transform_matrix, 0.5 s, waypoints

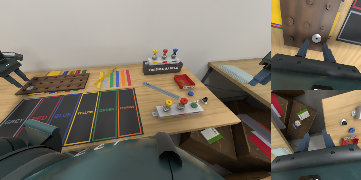R 516 -398 143, -1 -1 -100, -40 92 0, 41. L 319 729 58, 1 -1 -100, -92 -39 -1, 43. Base. Head 15 45. Camera 108 21 383, 68 18 -71, 26 -97 0
right matrix: -0.917 -0.400 -0.014 0.516 -0.399 0.917 -0.008 -0.398 0.016 -0.002 -1.000 0.143; gripper: 0.041
left matrix: 0.386 -0.923 0.013 0.319 -0.923 -0.386 -0.009 0.729 0.014 -0.008 -1.000 0.058; gripper: 0.043
base: 0.000 0.000 0.000
head: 0.261 0.785

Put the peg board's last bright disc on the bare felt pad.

right matrix: -0.917 -0.399 -0.015 0.517 -0.398 0.917 -0.009 -0.398 0.017 -0.002 -1.000 0.143
left matrix: 0.384 -0.923 0.013 0.320 -0.923 -0.385 -0.009 0.724 0.014 -0.008 -1.000 0.021
